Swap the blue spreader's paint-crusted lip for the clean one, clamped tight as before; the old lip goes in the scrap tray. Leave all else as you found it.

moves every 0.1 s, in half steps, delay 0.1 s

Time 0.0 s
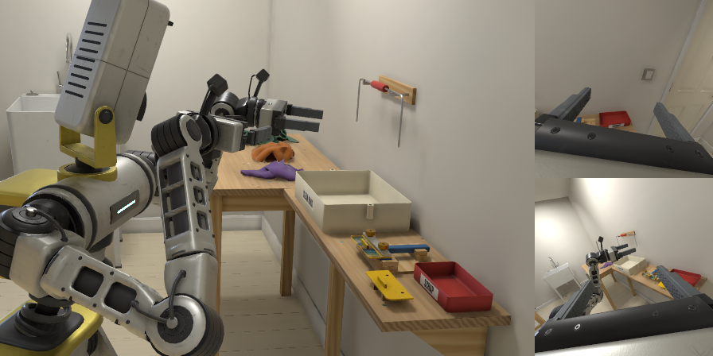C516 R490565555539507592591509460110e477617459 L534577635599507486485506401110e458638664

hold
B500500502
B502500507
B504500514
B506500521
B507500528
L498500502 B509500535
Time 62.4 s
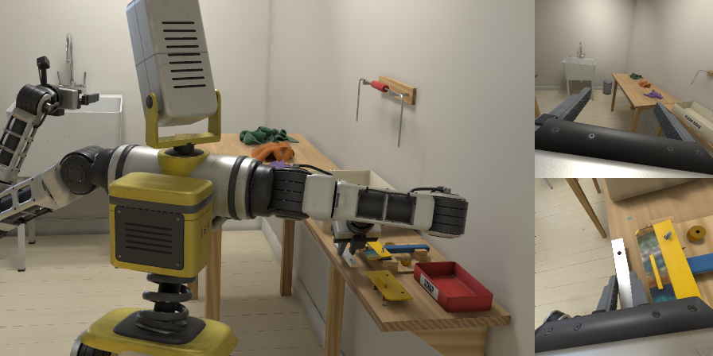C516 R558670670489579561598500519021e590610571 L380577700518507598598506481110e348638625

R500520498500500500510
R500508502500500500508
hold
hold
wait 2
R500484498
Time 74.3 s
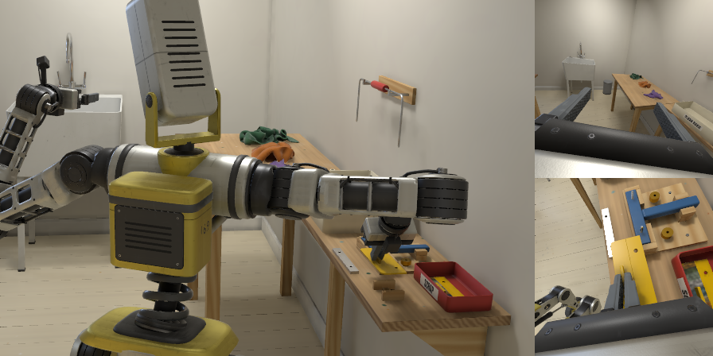C516 R570657639489581558598500518004e581593538 L380577700518507598598506481110e348638624

R477494607
R477496605
R478496593502498500500
R484496575
R488496551
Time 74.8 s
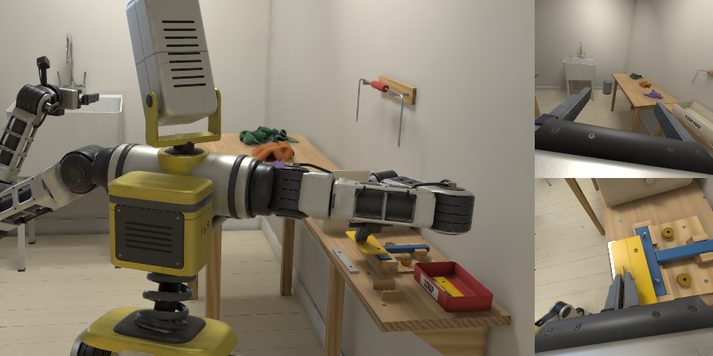C516 R565655664489581558598500519004e590605563 L380577700518507598598506481110e348638624

R494498532
R497498514
hold
hold
R500500500
hold
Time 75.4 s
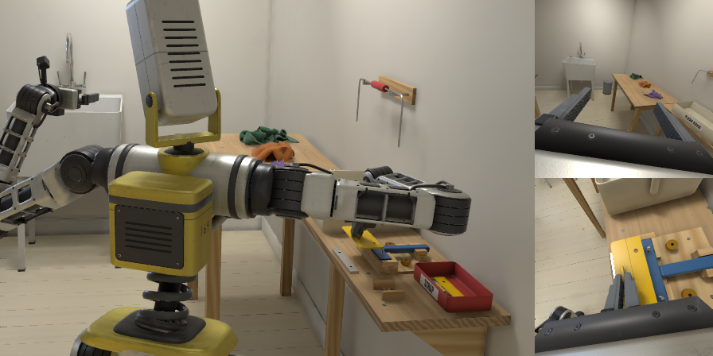C516 R564655669489580558598500519004e590606567 L380577700518507598598506481110e348638624

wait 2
R506500504
R514502507
R523504513500502500500
R529504515
R525506513500502500500
R516510507
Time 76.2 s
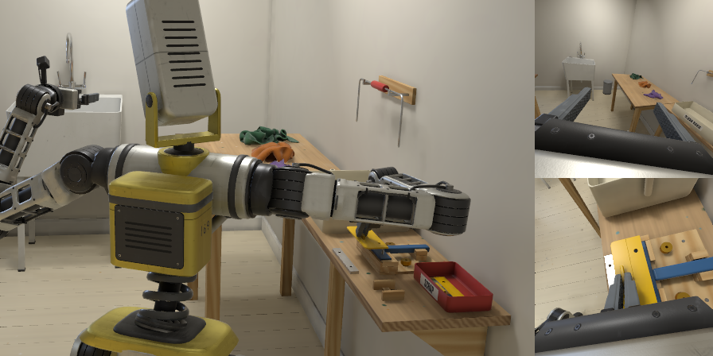C516 R569656671489580558598500518004e590607569 L380577700518507598598506481110e348638624

R508514504
R504516502
R500520500
R498520500
R500518500
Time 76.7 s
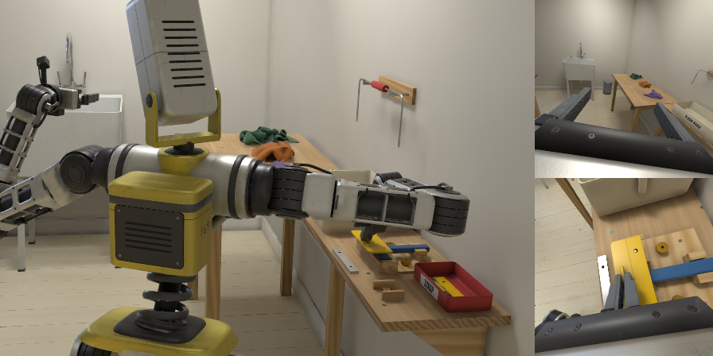C516 R570660672489580558598500518004e590608570 L380577700518507598598506481110e348638624

R500516500
hold
hold
hold
R500502500500500500510
R500502500500500500509
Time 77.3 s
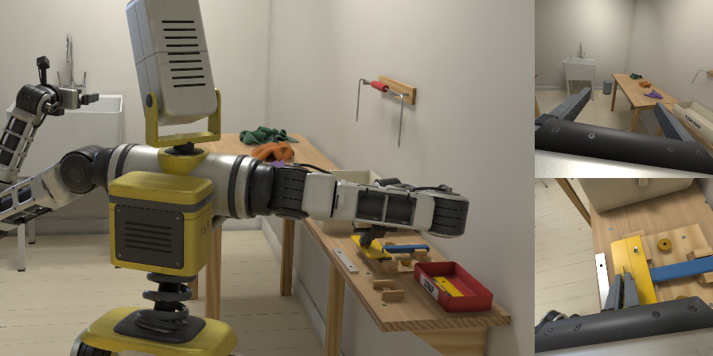C516 R570663672490580558598500518004e590609570 L380577700518507598598506481110e348638624

hold
hold
R500496500
R500488500
R496478498500500500504
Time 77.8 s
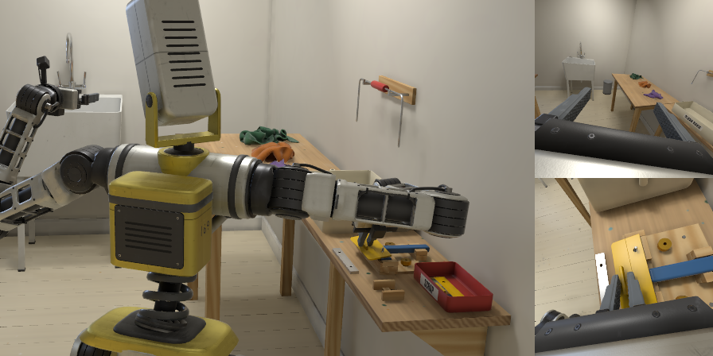C516 R570662672490581558598500518013e590608570 L380577700518507598598506481110e348638624

R486472493
R467478486500500500511
R447494477
R447514477
R465528484500498500500
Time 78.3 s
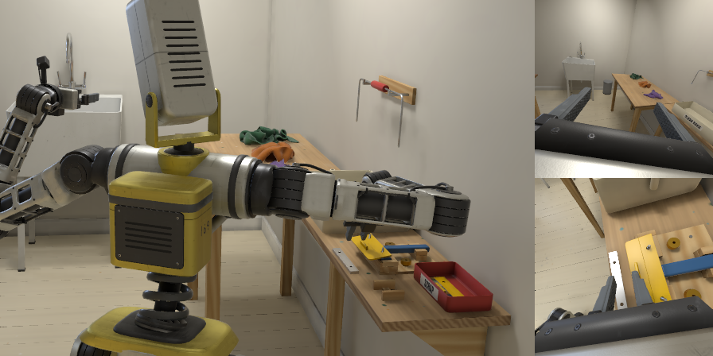C516 R561659668490581558598500518028e590607568 L380577700518507598598506481110e348638624

R484528493
hold
R498504500500500500503
hold
hold
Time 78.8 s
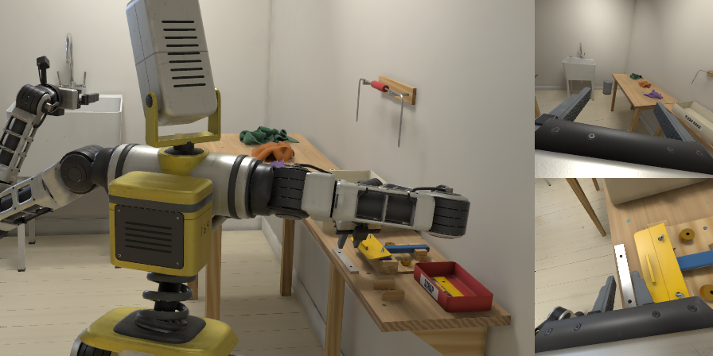C516 R558662667489580558598500518031e590608568 L380577700518507598598506481110e348638624

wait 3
R500508502
R500518506
R498530508
R496538510
R496536506
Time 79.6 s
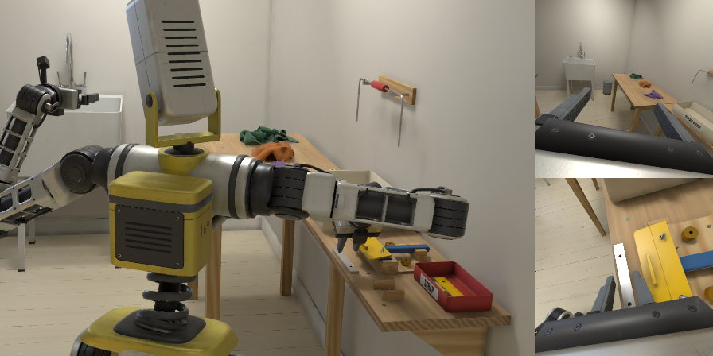C516 R558667668489580558598500519031e590611571 L380577700518507598598506481110e348638624

R498528504
R498520500
R500512500
hold
hold
